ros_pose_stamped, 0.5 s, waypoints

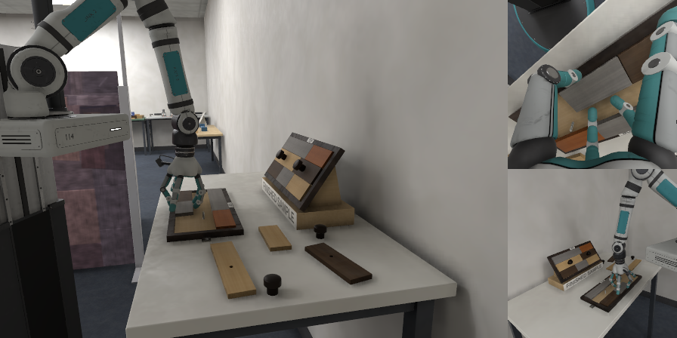R 308 250 40, -6 -3 -100, 92 39 -7, 65, tips 0 -40 147, 112 -37 130, 24 33 147, -24 33 147, -112 -37 129. Base. Camera 723 -730 364, -18 96 -21, 98 18 -2
pose: {position: {x: 0.3081, y: 0.2500, z: 0.0401}, orientation: {x: -0.550, y: -0.834, z: 0.030, w: 0.017}}
gripper: {position: 0.0652}
thumb: {thumb_x: 0.0000, thumb_y: -0.0402, thumb_z: 0.1469}
index: {index_x: 0.1123, index_y: -0.0366, index_z: 0.1297}
middle: {middle_x: 0.0238, middle_y: 0.0331, middle_z: 0.1466}
ring: {ring_x: -0.0238, ring_y: 0.0331, ring_z: 0.1468}
little: {little_x: -0.1123, little_y: -0.0369, little_z: 0.1290}
base: {forward: 0.0000, left: 0.0000, turn_left: 0.000}

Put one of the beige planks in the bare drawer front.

pose: {position: {x: 0.3835, y: 0.2133, z: 0.0708}, orientation: {x: -0.552, y: -0.833, z: 0.022, w: 0.014}}
gripper: {position: 0.0665}
thumb: {thumb_x: 0.0000, thumb_y: -0.0408, thumb_z: 0.1469}
index: {index_x: 0.1131, index_y: -0.0371, index_z: 0.1288}
middle: {middle_x: 0.0246, middle_y: 0.0336, middle_z: 0.1466}
ring: {ring_x: -0.0248, ring_y: 0.0330, ring_z: 0.1468}
little: {little_x: -0.1121, little_y: -0.0368, little_z: 0.1293}
